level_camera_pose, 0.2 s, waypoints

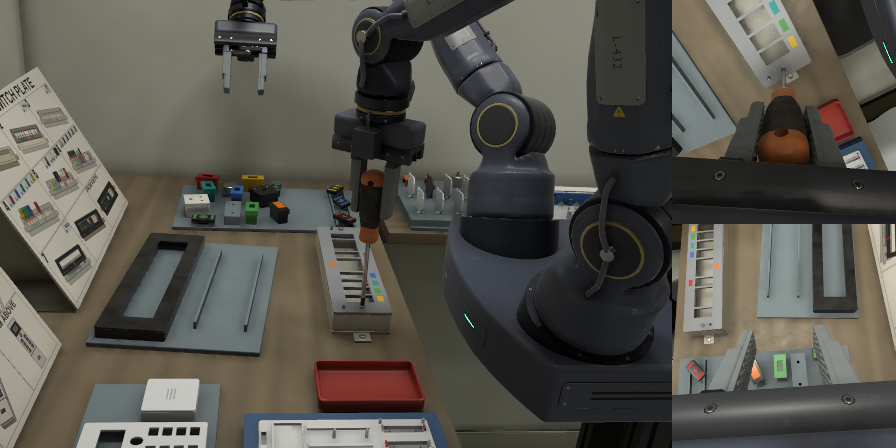R -145 264 1240, 6 75 -66, -100 0 -9, 49. L 73 335 874, 0 100 0, 87 0 -49, 33. Base. Camera 529, 3 38 92, 100 -7 0
R464566560506575434400500491049 L518584469500600500587500451033 B500500500

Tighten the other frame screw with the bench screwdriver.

L518584468500600500555500417000
